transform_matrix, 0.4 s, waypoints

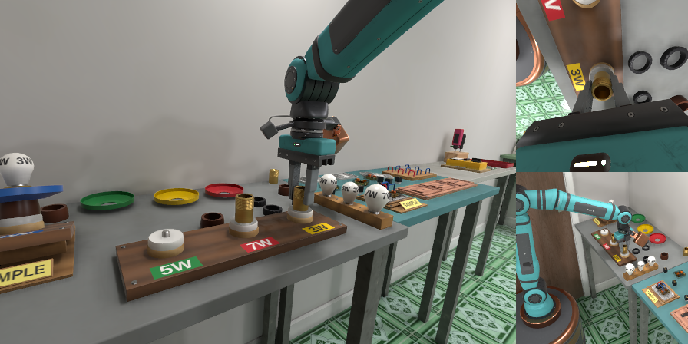R 620 -102 824, 0 -1 -100, 99 13 0, 32. Camera 226 237 978, 84 -50 -21, -50 -87 5
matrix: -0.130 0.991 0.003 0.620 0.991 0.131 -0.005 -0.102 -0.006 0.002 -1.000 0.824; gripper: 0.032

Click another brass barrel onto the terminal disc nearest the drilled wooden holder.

matrix: -0.134 0.991 -0.010 0.621 0.991 0.134 -0.003 -0.102 -0.002 -0.010 -1.000 0.818; gripper: 0.001
